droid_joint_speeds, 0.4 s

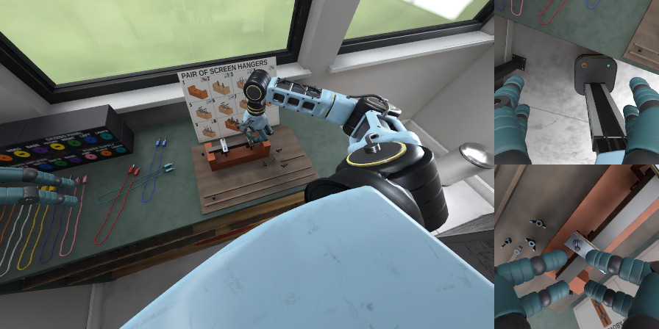R joints 39 63 -44 106 70 -94 12, 443 -324 124, -1 0 -100, 93 37 -1, 16, tips 19 -16 109, 19 16 109, -19 15 109, -19 -15 109. L joints 134 58 -105 121 -59 98 -28, 361 199 379, 0 0 -100, 0 -100 0, 112, tips 19 66 131, 19 -66 131, -19 -66 131, -19 66 131. Torso joints 744. Base. Head -36 58. Camera 109 -41 629, 42 -31 -85, -59 -81 0

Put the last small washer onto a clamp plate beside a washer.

[-0.48, 0.73, 0.02, 0.28, 0.25, 0.63, -0.88, 0.90, 0.000, 0.002, 0.002, 0.000, -0.003, 0.001, 0.000, -0.003, 0.002, 0.000, 0.003, 0.002, 0.00, 0.00, 0.00, 0.00, 0.00, 0.00, 0.00, 0.00, 0.000, 0.000, 0.000, 0.000, 0.000, 0.000, 0.000, 0.000, 0.000, 0.000, 0.000, 0.000, 0.000, 0.000, 0.000, 0.000, 0.00, 0.00]
